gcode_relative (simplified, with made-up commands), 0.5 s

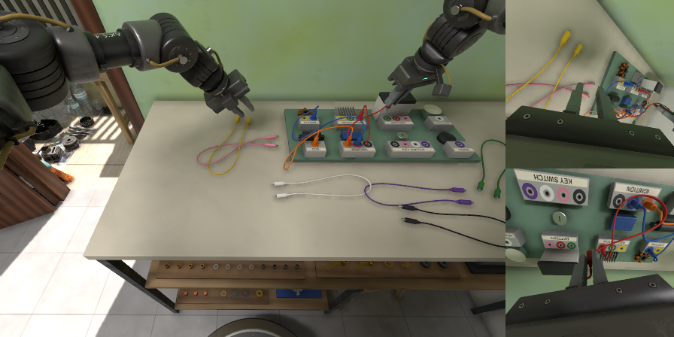R 704 -392 145, 27 7 -96, -31 95 -2, 11. L 705 24 111, 31 -50 -81, 14 -82 56, 25. Base. Camera 127 1 535, 64 0 -77, 0 -100 0

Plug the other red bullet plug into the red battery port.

T1 G91 G1 X36.2 Y-59.2 Z-32.6 A2.3 B-2.4 C-15.0 S0.0
T2 G91 G1 X41.3 Y38.8 Z-33.5 A29.2 B-9.8 C-19.7 S24.7
